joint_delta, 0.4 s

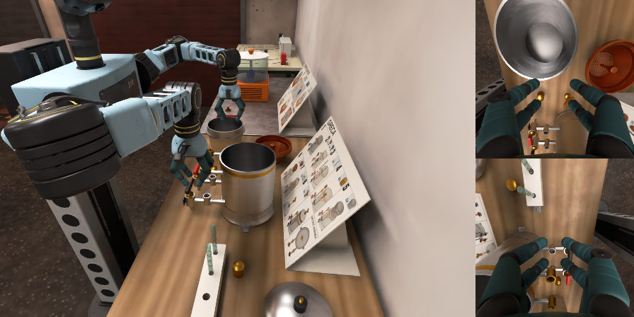R joints 114 45 -105 134 -76 79 87, 317 -107 215, 0 1 -100, -100 1 0, 19, tips 19 -18 131, 19 18 131, -19 17 131, -19 -18 131. L joints 128 85 -124 129 -85 90 42, 363 321 201, 0 -1 -100, 100 -1 0, 44, tips 19 30 131, 19 -30 131, -19 -30 131, -19 30 131. Torso joints 651. Base. Camera 492 -646 634, -9 83 -55, 100 10 -2

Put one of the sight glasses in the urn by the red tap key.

R468615428433423499326499t500500500i500500500m500500500r500500500 L499500499500499500500499t500500500i500500500m500500500r500500500 B500500500
